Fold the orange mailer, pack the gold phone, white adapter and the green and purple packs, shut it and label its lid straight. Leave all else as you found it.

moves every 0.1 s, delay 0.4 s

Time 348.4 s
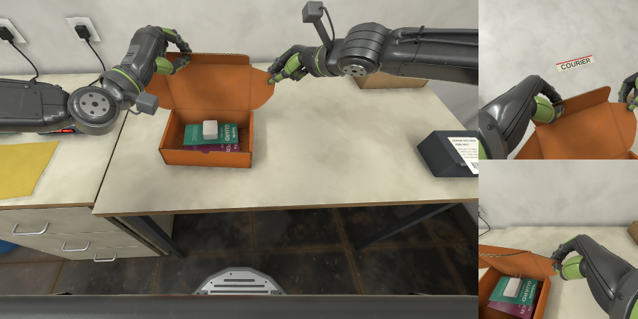C554 R519579367434575510516500599000t516544623i527554625m510556624r490542556l478541551e608530294 L470560363551550570498582443000t515460622i517448624m506449624r490457556l478458551e384528282 E500555

R497498492500518500500e481495513 Lm503509495
R497498491500518500500t507531483m497481490e480494513 Lt500479490i498511495
R496498490501517500500 Lt500480491
R492499485501515500500
R489499484500511500500t508530483m498480488 Lt499480491i497510495
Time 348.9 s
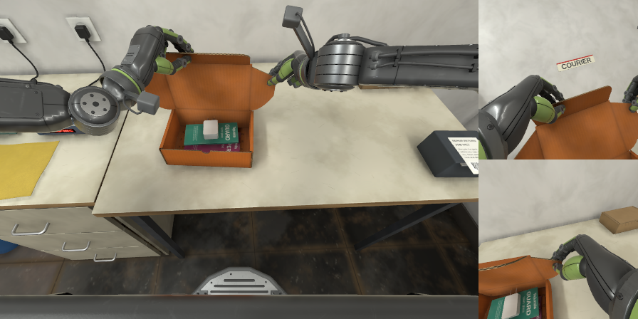C554 R518579366441574532548500588000t514544623i525554625m508558625r490543556l478541551e604531298 L470560363551550570499582442000t517460623i523447625m502449624r490457556l478458551e385528282 E500555

R492499489 Lt499477490i496511495m499511494
R496499495 Lt500474487i496513494m498513492
R499499498 Lt500471485i496515493m497515491
hold
R498499498t505520490i497489495m501488494
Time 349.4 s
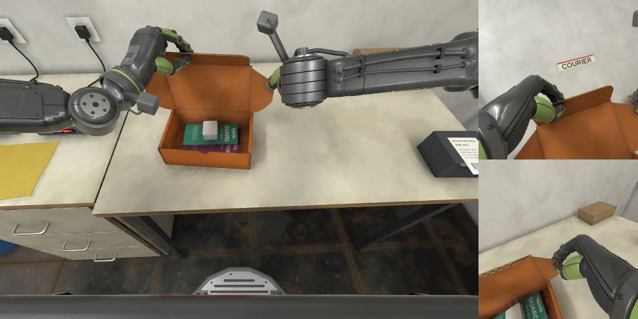C554 R516580360453574548571500570000t514545623i524555625m506558625r490543556l478541551e594529304 L470561363550550570499582442000t517460623i524448624m507449624r490457556l478458551e385528282 E500555

R495499496t501505498i499497499m500497499 Lt502471485i501517492
R492499494t500498500i500501500m500501500
R489499493t500496500i501503500m499504500
R489499492t501499500i500500499m500501500 Lt501471485i498515493m498515490
R489500492t500498500i500500499m499502500e490497504
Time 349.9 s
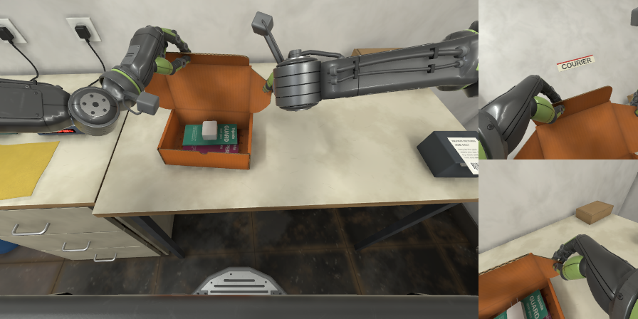C554 R515580359454574548572500570000t514545623i524555625m505558625r490543556l478541551e592529305 L470561363551550570499582442000t515460623i517448624m506449624r490457556l478458551e385528282 E500555

R489500492t500490501i499505499m500508500r500499502l500499502
R489500492t501488501i499505499m501508500r500497506l501497503 Li500516492
R488500492t501488501i499506499m502507500r500499504l501498505e490507506
R487500493t501489501i499506499m502503500r500497504e490506506
R487500494m501502500r500498503 Li498514493
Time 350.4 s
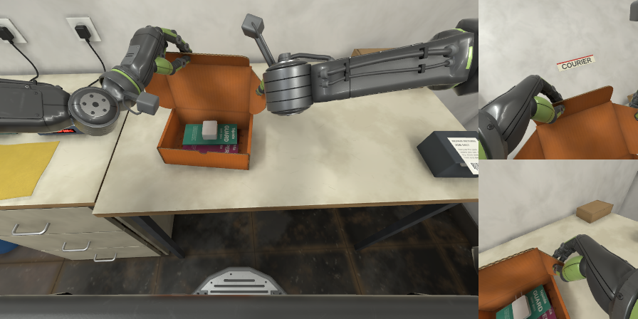C554 R511579356454574548572500569005t514541623i524562626m504561625r490543556l478541551e588528307 L470561363551550570499582442000t515460622i519448624m506449624r490457556l478458551e385528282 E500555

R487500495r500498503l500500502
R488500495t500497500m500502500r500500502 Li496512494
R491500496m500501500r500500502l500500502 Li495511495
R498500498i501496499
R510500501i501494499r500501502l501500502 Li496514493
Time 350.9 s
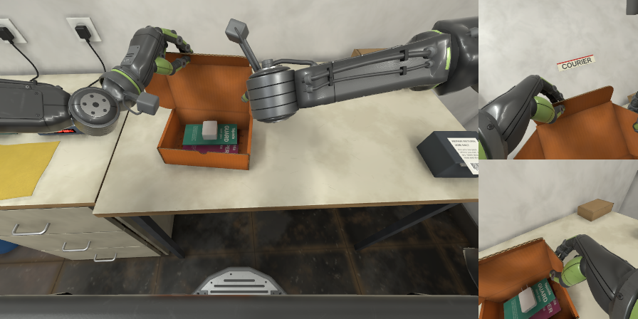C554 R506580353454574548572500569031t515526624i523574625m506570625r490540562l479539556e584530309 L470561363551550570499582442000t516460623i524448624m506449624r490457556l478458551e385528282 E500555

R520499505i501493499
R524499509i501494500e521500491 Lt501472486i496513494
R521499510i501496500e516500492 Lt500479491i500511495m499512493
R512498507i500497501e509499495 Lt500480491
R504499502i500501501 Lt499481492i500510496m499511494
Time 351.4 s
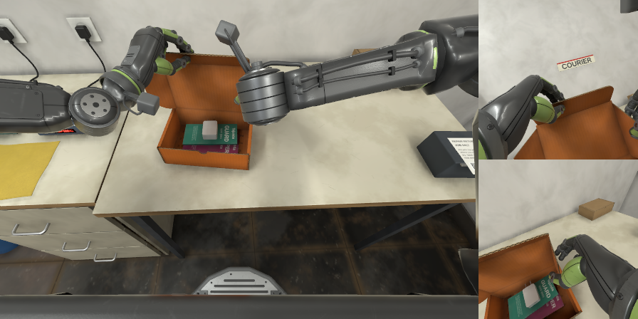C554 R505580353453574548572500570035t515523624i523574624m506571625r490540565l479539559e585531309 L470561363551550570499582442000t515460623i522447624m506449624r490457556l478458551e385528282 E500555

Li498509497
hold
R505494497t500497500i500504500m500503500 Lt499487495i498506498m500507496
R519480491500498500500 Lt500497499i500501499m500502499
R529470488500494500500t500492500i499508500m500508500 Lt500502500i501499499m501499500
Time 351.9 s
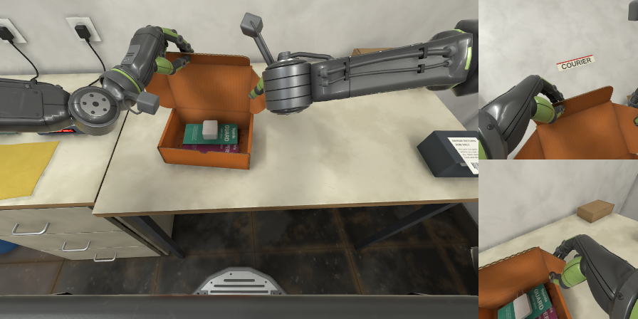C554 R511579357453574548571500570032t515523624i524569625m506571625r490540566l479539560e589530306 L470560363551550570499582442000t515460623i524448624m506449624r490457556l478458551e385528282 E500555

R525476492499489499500m500506500 Lt500504500i501497500m501497500
R515487499499485498500i500505500 Lt500507500i501493500m500491500r500500501l500500501
R506495505499483498500e522502483 Lt500516501i501484500m500482500r500500503l500502504
R503498508499482497500e517502486 L499496496t500510501i500490500m500489500r500501504l500501503
R502500508499481497500e514503488 L496483485499501500500t500510501i499489501m501489501r500502507l501502505e488501483
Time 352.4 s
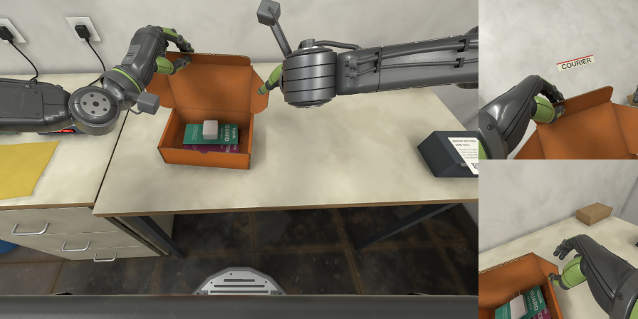C554 R518572354452574546569500573040t514519624i524575625m506575625r490540566l479539560e598527301 L470560363551550570499582442000t515462623i524446625m505447625r490457556l478458551e385528282 E500555

R502499507499481497500 L491474478497503502500l500500503e481499470
R501498505499481497500 L484479483493506505500r500500503l500500503e482494465
R500499506499481497500 L479488494490509506500i500498500r500500502l500500502e486488467
R501501508499481497500 L474496502487511506500r500500502e493482472
R501501508499480496500 L472499506486511507500e498480479
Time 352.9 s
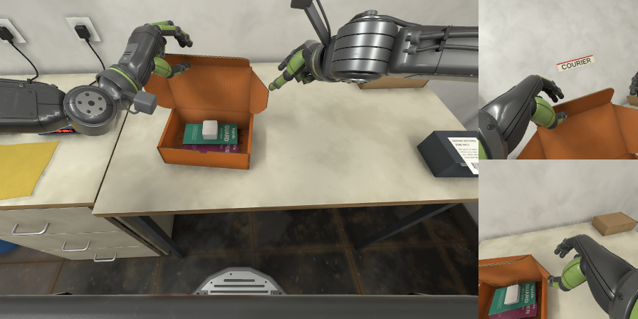C554 R521570356443578526540498592050t514514624i524579625m506579625r490540566l479539560e611528290 L469556359551551569498581441031t515476624i524431625m506431625r490459562l478460555e380528275 E500555

R501500507499480496500 L472500507486511508500r500501501l500500501
R501498507499481497500 L473499506486511508500
R500499506499481497500 L474500505486512508500e501499501
R500499505499480497500 L474500505486512508500l501501501e501506508
R500500506499480497500 L474502507485511508500e503508515
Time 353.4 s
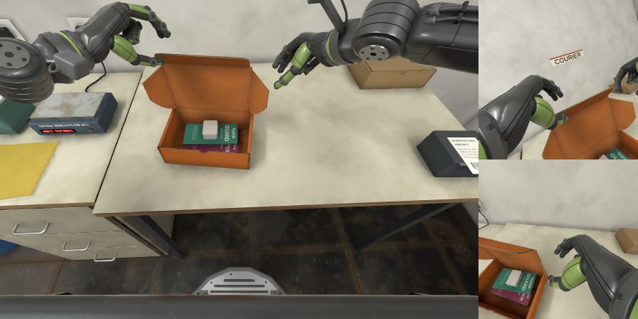C554 R522570359442581506509498600050t514514624i524579625m506579625r490540566l479539560e612529290 L458553358555567550481568430036t515479624i524428626m506428626r490459565l478460558e377521264 E500555

R500499506499480497500 L477502508486511508500t500507500i500493500m500493500e506507521
R500499506499480497500 L481505509486512508500e511506528
R500499505499481497500 L485507511486512508500e516505534
R500500505499481497500 L491511514486512507500e522506540
R499500506500481497500 L495514517486511507500e528508545
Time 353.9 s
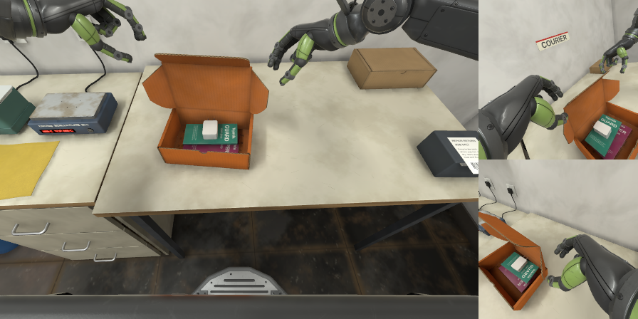C554 R522570363449585485474501596050t514514624i524579625m506579625r490540566l479539560e610532293 L444554360552583519457545421036t515479624i524428626m506428626r490460566l479461559e377521265 E500555

R499502506500481497500 L499517520486511508500e536513548
R498505505500484497500 L503518520487511507500e543517550
R495514502500489498500 L504519517489510506500e546517544
R493520500500494499500 L504517513491508505500e547518539
R494520499500497499500 L505520509493506504500e545522533
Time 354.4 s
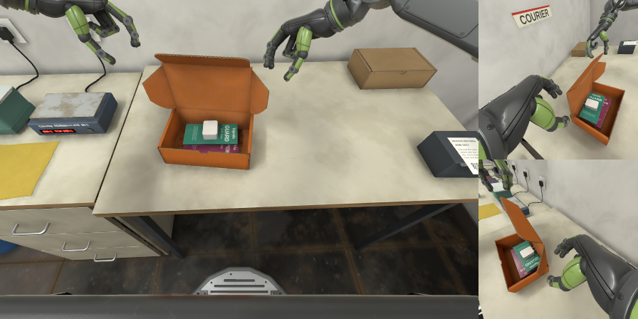C554 R522570366462587468442505581050t514514624i524579625m506579625r490540566l479539560e601537302 L435560366541590486436517425050t515485624i524421626m506421626r490460566l479461560e387525284 E500555

R497510499 L507531504495504503500e531526523
L507534500496503502500e520525512
R500498499500500500500 L504520498e511515507
L501505498500500501500
L500498498
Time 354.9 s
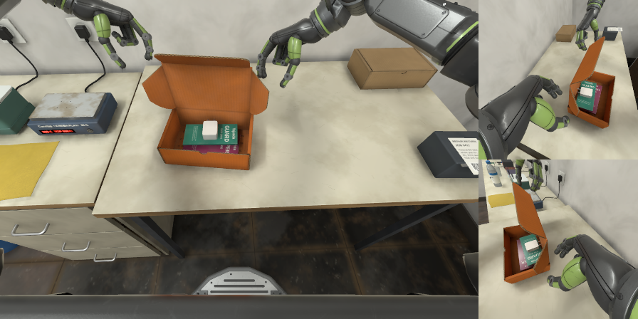C555 R519578367472588461428507569050t514514624i524579625m506579625r490540566l479539560e593541306 L436570374527589462423496436050t515486624i524421626m506421626r490460566l479461560e409534305 E500555

R500499498
hold
hold
hold
L501499497
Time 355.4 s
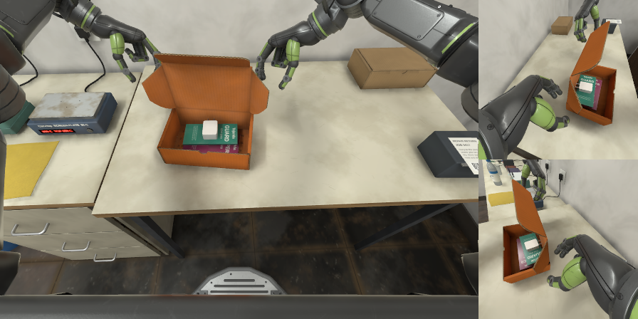C555 R519579368472588461428508569050t514514624i524579625m506579625r490540566l479539560e592541307 L438579375524588459422492438050t515486624i524421626m506421626r490460566l479461560e413540308 E500555

hold
hold
L501498497
hold
R500499499 L502499497
R492499497500501500500 L512499496500502500500
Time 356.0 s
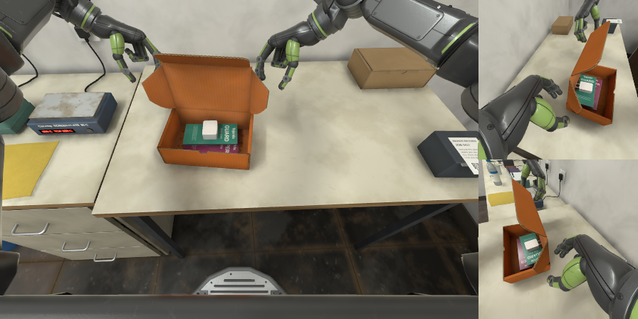C555 R519579367472588461428508569050t514514624i524579625m506579625r490540566l479539560e592541307 L438580375524588459422492438050t515486624i524421626m506421626r490460566l479461560e412540308 E500555

R481499495500503500500 L524499495500503500500
R476499494500505501500 L529499493
R478499494500506501500 L526499492499498499500
R484499494498510503500 L518499492498492497500
R490499494498514504500 L511500492497487496500
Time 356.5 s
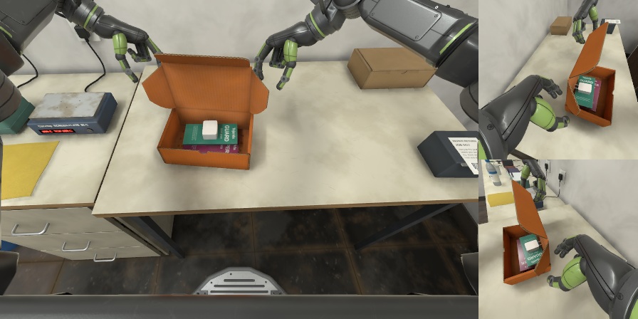C555 R517579367471588461429508570050t514514624i524579625m506579625r490540566l479539560e592541307 L441579374523588458421492439050t515486624i524421626m506421626r490460566l479461560e412540307 E500555

R492500494499515505500t501500500 L508500491498485495500
R490500492501513505500e510494494 L510500489500487495500
R489502489505508505500 L510501485504492494500
R490503485510503504500t502503500 L508502482508497494500
R493505482513500504500t503503500 L504505480512500493500t503498501
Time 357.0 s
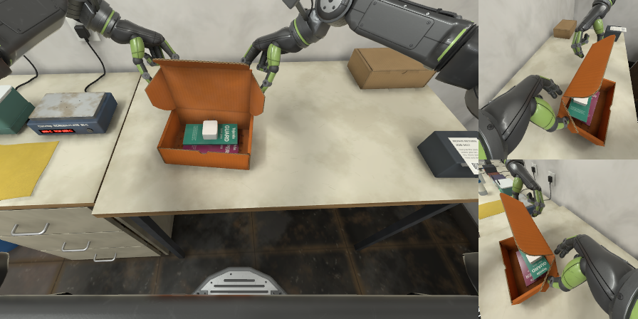C555 R506579364459585466444506583051t514513624i524579625m506579625r490540566l479539560e594540306 L452580371534585459430494429051t514487624i524421626m506421626r490460566l479461560e402540301 E500555

R497506481515500505500t503504500 L501506479513501492500e475511476
R499505486510499504500t503505500 L500504485509501494500t504497501
R500502493504499502500 L501501493t504497500
L502500499501500499500t505498500
L501500500
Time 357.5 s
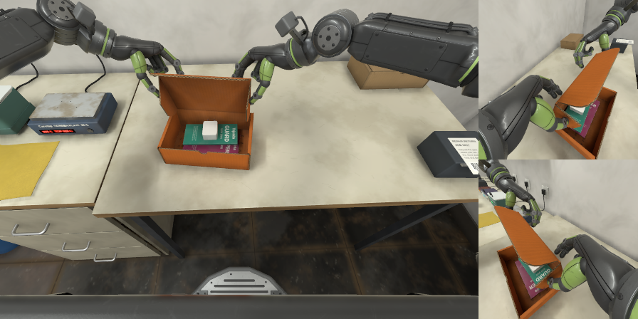C554 R502581357450585484450486586052t514512624i524579625m506579625r490540566l479539560e602538301 L455582363546585475435513425051t513487625i524421626m506421626r490460566l479461560e387544289 E500555

Lt504498500
L501499498t503498499
R500504494505500502500 L500503492504501497500t502498499
R500509487512499504500t502502501 L499508485510502493500
R500513482515498506500 L498511481513503491500
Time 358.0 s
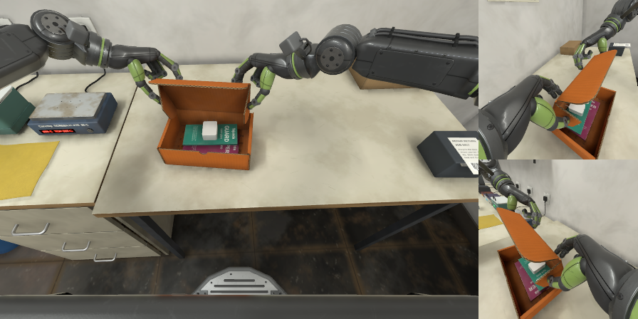C554 R502582356448584487449482584050t515515624i524579625m506579625r490540566l479539560e603539300 L455583362548585478435518426050t516486625i524421626m506421626r490460566l479461560e386545287 E500555

R499514481515496506500 L498513481513504490500
R499516482515495506500 L498515483513505489500
R500517485515494507500 L498516485513505490500t501499501e494530484
R501518487515494507500t501500500 L497516486513506490500e497533485
R501519487514493506500i500499500 L497517487513507490500t499499501e501532490
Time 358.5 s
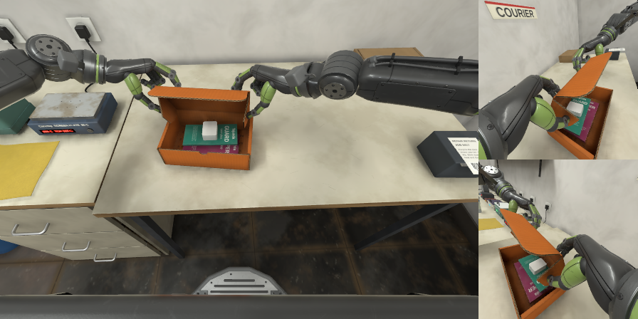C554 R501586351443582499449465579049t515515625i524580625m506579625r490540566l479539560e607541297 L455586357556582488435534432050t516485624i524420626m506421626r490460566l479461560e381550281 E500555

R501514492510495504500t501500499 L498512492509505493500t499499500e502521494
R501506497t501500499i499497500
hold
Rt501500500
Rt501500500i500496500
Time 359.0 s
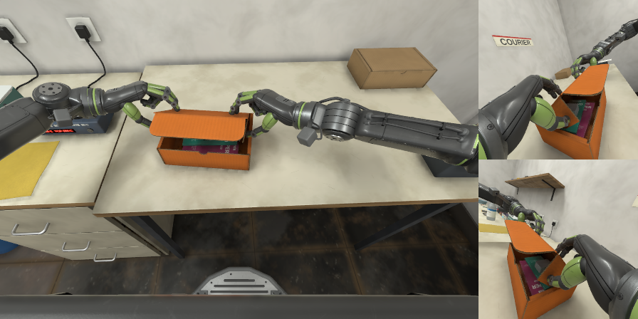C554 R501594344432573512447441561050t515515625i524581625m506579625r490540566l479539560e614562290 L453595350569573500437559450050t516486625i524421626m506421626r490460566l479461560e378565272 E500555

Lt499498500
R504499498500504503500
R510496497500510508500 L501499499
R516494496501514510500i500496499
R518493497501516510500 Lt499499499
R517492498501516510500i500501500 Lt500499499
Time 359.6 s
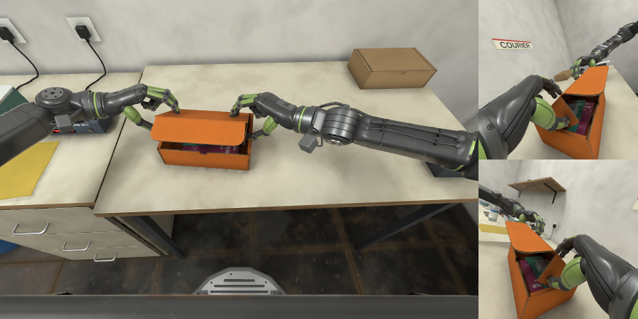C554 R501594344432572513447439559050t515514624i524581626m506579625r490540566l479539560e614564289 L453595350569572500437561451051t516486625i524421626m506421626r490460566l479461560e378567272 E500555

R515491498501515509500t499498500i500505500m500502500
R510486497501512503500t499486500i500517500m500514500
R503480495501508495500i500515500e498500503
R496473494500504489500 Li500502499
R491470493499501485500
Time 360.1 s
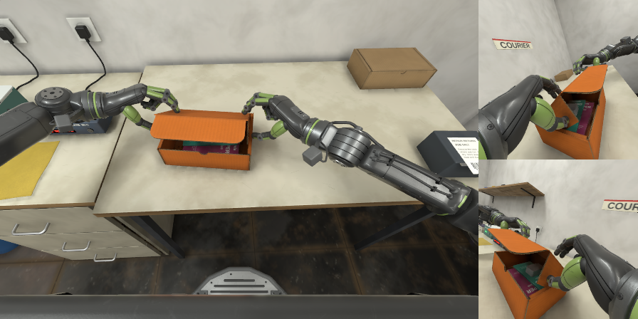C554 R508591344426560530473432568048t516514624i524576625m506579625r490540566l479539560e614590272 L453595350569572500437561451051t514486624i524420626m506421626r490460566l479461560e378567272 E500555

R485471491499500483500 Lt501498501
R479474491499500483500 Li500502500
R472480491499500484500
R465485492499500485500
R457490492500500486500e448483547 Li500503500
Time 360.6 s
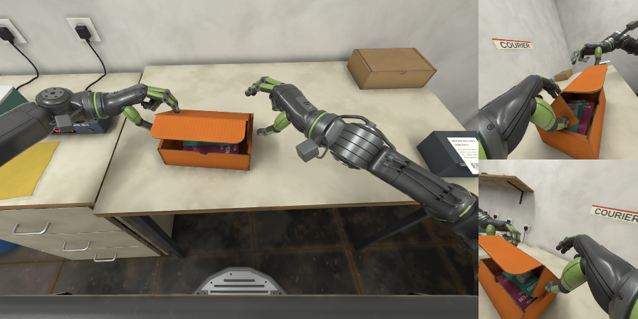C554 R509580342437567540475434571077t515501624i524593625m506593625r490540566l479539560e612589276 L453595350569572500437561451051t514486624i524420625m506421626r490460566l479461560e378568272 E500555

R452494493500500487500
R449496493500500488500 Lt501500500
R448496493499500488500
R463497494500500492500
R485498497500500497500
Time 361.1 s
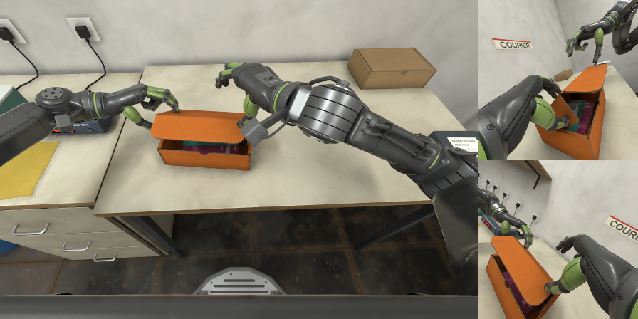C554 R493572338459582539458445572077t515500624i524593625m506593625r490540566l479539560e593579300 L453595350569572500437561451050t515485625i524420625m506421626r490460566l479461560e378567272 E500555

Lt500500499
hold
Li499503501
Lt500499501
hold
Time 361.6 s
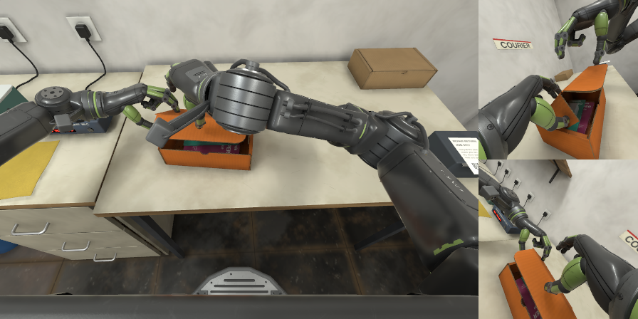C554 R473571335473588538449453572077t515500624i524593625m506593625r490540566l479539560e569572312 L454595350569572500437561451050t515485625i524420625m506421626r490460566l479461560e379567272 E500555

Lt500498501i500503500
R502501499 Li500503499
R502509500501499501500
R502517501502499501500
R503520501502499501500e509513493
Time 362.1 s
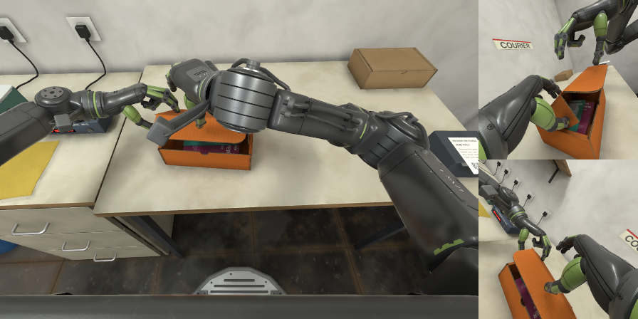C554 R473571335473588538449453572077t515500624i524593625m506593625r490540566l479539560e568572312 L454595350570572500437561451051t515486625i523421626m506421626r490460566l479461560e378567272 E500555

R503517501502499501500e509510494 L498498500
R502510501e505507496 L490494501
R501505501501500501500e503504498 L483490505501500503500t501506500i501492500m500492500e500501499
L484491512502500508500t501520499i501478500m500480499e504502507
R502502500 L488496519502500513500t500524499i500477501m500476500e508499516
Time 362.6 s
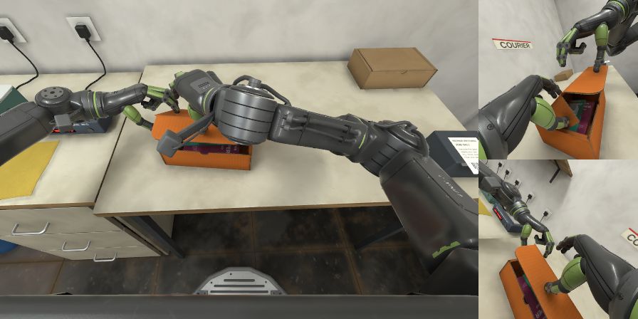C554 R474577336471587539449451571077t515500624i524593625m506593625r490540566l479539560e571577310 L454595350569572500437561451050t515486625i523422625m506421626r490460566l479461560e378567272 E500555

R502502501 L493497524502501516500i499485500
R502502501501500501500 L495498526503501517500
R502502501t498499500 L495499526504500518500i500497499
Rt498500501 L495499526503500519500
R501502500 L495499526503500519500
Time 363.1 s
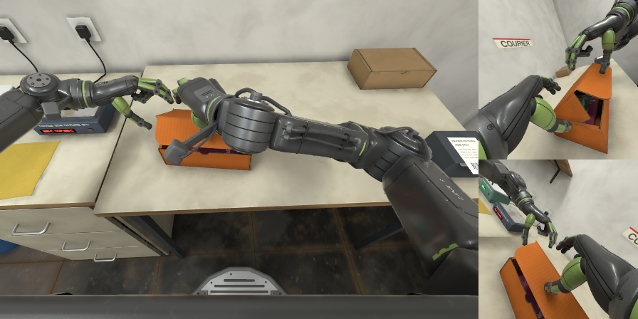C554 R474580337470586541449450570077t515501624i524593625m506593625r490540566l479539560e573579309 L446593355561579502431555452084t515503625i524404626m506404625r490460566l479461560e380567275 E500555

R501502500 L497501525503501518500
R501502501t497500500 L503506520503501515500
R502502501501500500500 L511512512503500511500
L521521502502500507500
R501502500502499501500 L526528495e505508503
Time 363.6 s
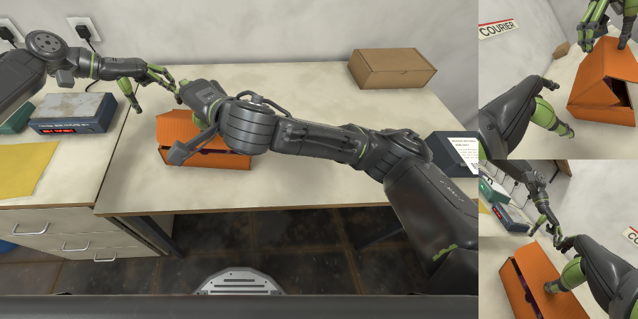C554 R474581337470586541450449570078t516500625i524593625m506593625r490540566l479539560e573580308 L441594371530595505415529455096t515510624i523400626m506396626r490460566l479461560e389560290 E500555

R501502501t496500499 L525530492e503509501
L519527492
R502501501 L514526492
R501502502 L509521493
R502505504501500501500 L505511495
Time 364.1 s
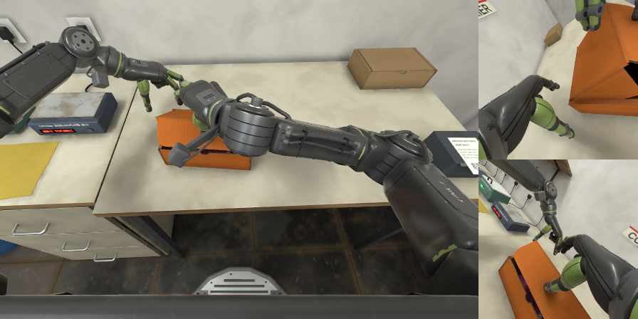C554 R474582338469585542450448569078t516500625i524593625m506593625r490540566l479539560e574580307 L448603375516598507411517457096t515510624i523400626m506396626r490460566l479461560e393561294 E500555

R502507507502500501500t499501500 L502503497i501496499
R503509509502500501500 Li502495499
R503509512
R503508514t498503500 Li502497499
R503507514t497504500
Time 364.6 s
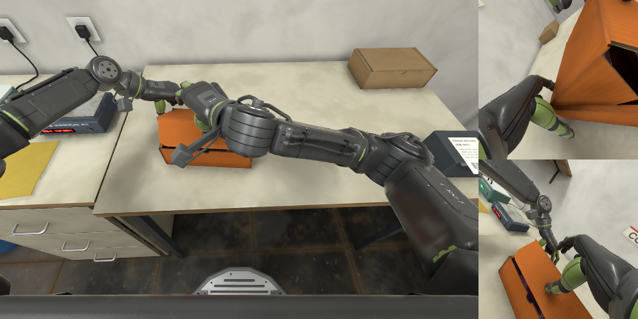C554 R474583339469585542450447569079t514499624i524593625m506593625r490540566l479539560e575581307 L454614372516598508412518456096t515510624i522399626m506396626r490460566l479461560e393565293 E500555

Rt497505500
Li503499500
R501500501t497505501
Rt496505501
R501502501
